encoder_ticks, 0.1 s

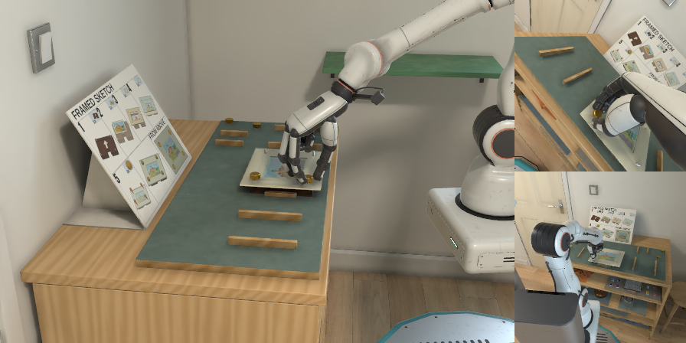R joints 12 -14 137 21 28 -49, 498 -27 72, 0 0 -100, 99 13 0, 18, tips 20 48 177, 34 86 178, 8 89 178, -14 57 94, -30 56 85. Torso joints 380. Base. Camera 709 1332 664, -6 -92 -39, -100 7 -1
2183,1883,3609,2287,2372,1491,18,20,48,177,34,86,178,8,89,178,-14,57,94,-30,56,85,380,0,0,2048

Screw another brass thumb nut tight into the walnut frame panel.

2144,1869,3623,2124,2327,1765,1,22,59,174,33,78,176,8,84,176,-14,57,91,-30,56,84,380,0,0,2048
